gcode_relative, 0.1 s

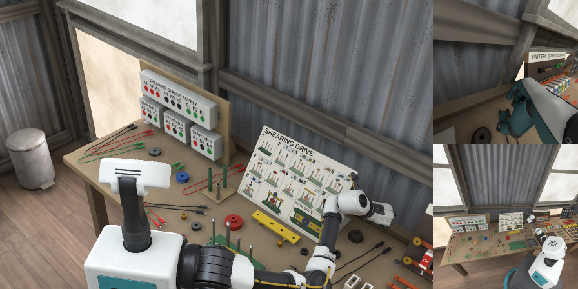R 514 -678 130, 40 -7 -91, 10 -99 13, 16, tips 17 25 106, 17 69 108, 6 43 74, -10 40 66, -22 39 59. Base. Camera -679 -311 1271, 80 13 -59, 16 -99 0

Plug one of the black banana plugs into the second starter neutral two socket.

G91 G1 X-1.6 Y-3.9 Z-13.7 A0.5 B-0.5 C-0.8 S16.1
